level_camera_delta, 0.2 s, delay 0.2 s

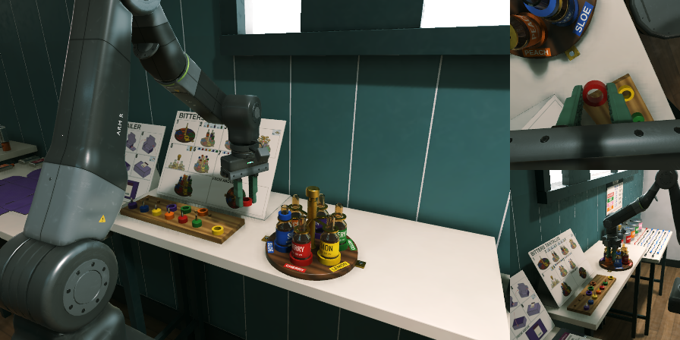R -32 377 800, 0 100 1, -83 0 -56, 29. Base. Camera 494, -1 35 94, 100 2 0

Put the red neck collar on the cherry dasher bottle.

R566452438499500500471 B500500500
